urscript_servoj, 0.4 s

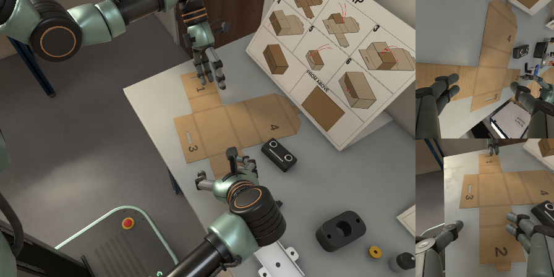R joints -14 12 104 55 -74 17, 399 -141 852, 25 66 -71, 94 -35 0, 75, tips 0 -47 145, 12 45 147, -12 45 147. L joints 27 -4 64 34 -96 83, 533 66 877, -11 -60 -79, -15 -78 61, 90, tips 0 54 146, 12 -53 146, -12 -53 146. Torso joints 809. Base. Camera 190 -376 1500, 31 42 -85, 80 -60 -1
servoj([-0.2425, 0.2162, 1.8201, 0.9522, -1.2828, 0.3009]) # right
rq_move(104) # right
set_thumb([0.000, -0.047, 0.145]) # right
set_index([0.012, 0.045, 0.147]) # right
set_middle([-0.012, 0.045, 0.147]) # right
servoj([0.4667, -0.0627, 1.1233, 0.5996, -1.6785, 1.4566]) # left
rq_move(73) # left
set_thumb([0.000, 0.054, 0.146]) # left
set_index([0.012, -0.053, 0.146]) # left
set_middle([-0.012, -0.053, 0.146]) # left
set_torso([0.809])
set_base([0.000, 0.000, 0.0000])

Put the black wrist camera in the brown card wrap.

servoj([-0.2192, 0.1918, 1.7107, 0.9532, -1.2434, 0.2114]) # right
rq_move(102) # right
set_thumb([0.000, -0.047, 0.146]) # right
set_index([0.012, 0.046, 0.147]) # right
set_middle([-0.012, 0.046, 0.147]) # right
servoj([0.4914, -0.0578, 0.9877, 0.6058, -1.5927, 1.3961]) # left
rq_move(72) # left
set_thumb([0.000, 0.055, 0.145]) # left
